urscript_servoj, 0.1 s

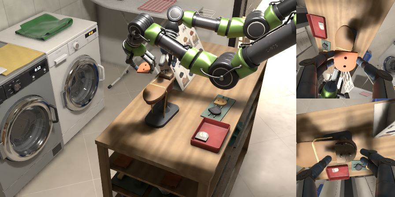R joints -13 41 56 39 -88 103, 688 -14 246, 0 0 -100, 2 -100 0, 70, tips 0 -44 145, 12 43 146, -12 44 147. L joints 1 37 75 13 -80 -164, 710 157 322, -14 -37 -92, 97 11 -19, 50, tips 0 33 145, 12 -33 147, -12 -34 147. Torso joints 845. Base. Camera 70 1201 1019, 42 -71 -57, -86 -51 -1
servoj([-0.2228, 0.7175, 0.9698, 0.6771, -1.5276, 1.8019]) # right
rq_move(113) # right
set_thumb([0.000, -0.044, 0.145]) # right
set_index([0.012, 0.043, 0.146]) # right
set_middle([-0.012, 0.044, 0.147]) # right
servoj([0.0174, 0.6478, 1.3041, 0.2262, -1.3982, -2.8635]) # left
rq_move(155) # left
set_thumb([0.000, 0.033, 0.145]) # left
set_index([0.012, -0.033, 0.147]) # left
set_middle([-0.012, -0.034, 0.147]) # left
set_torso([0.845])
set_base([0.000, 0.000, 0.0000])

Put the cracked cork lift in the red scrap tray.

servoj([-0.2233, 0.7178, 0.9141, 0.6793, -1.4818, 1.7656]) # right
rq_move(128) # right
set_thumb([0.000, -0.039, 0.145]) # right
set_index([0.012, 0.038, 0.146]) # right
set_middle([-0.012, 0.039, 0.147]) # right
rq_move(185) # left
set_thumb([0.000, 0.023, 0.143]) # left
set_index([0.012, -0.024, 0.145]) # left
set_middle([-0.012, -0.025, 0.146]) # left
